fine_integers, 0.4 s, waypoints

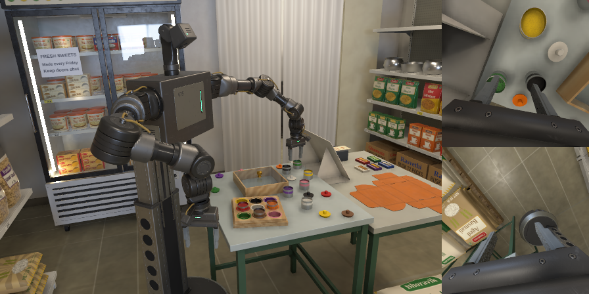R 401 -381 176, 0 0 -100, -93 -37 0, 80. L 374 692 91, 0 -1 -100, -53 -85 1, 67. Camera 913 -1105 786, -48 82 -31, 87 49 -5
40069,-38051,17647,-25970,17644,11,8029,37350,69171,9081,30118,-8659,21,6685

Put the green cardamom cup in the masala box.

40061,-38060,17642,-25969,17648,14,8029,37079,74256,7180,30609,-7093,-77,6685
